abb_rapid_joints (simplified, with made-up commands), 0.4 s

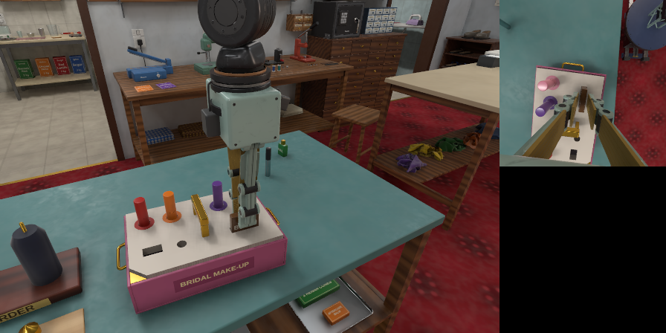R joints -42 50 99 -1 31 -41, 625 540 122, 0 -1 -100, -99 11 0, 23. Torso joints 235. Camera 228 739 478, 76 -41 -50, -47 -88 0
MoveAbsJ [-42.4,50.3,99.3,-0.7,30.8,-40.7], v10, fine, tool0;
g_MoveTo 22.8;
Set_torso [234.7];

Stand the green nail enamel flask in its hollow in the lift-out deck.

MoveAbsJ [-40.3,47.0,98.3,-0.6,35.3,-43.5], v200, fine, tool0;
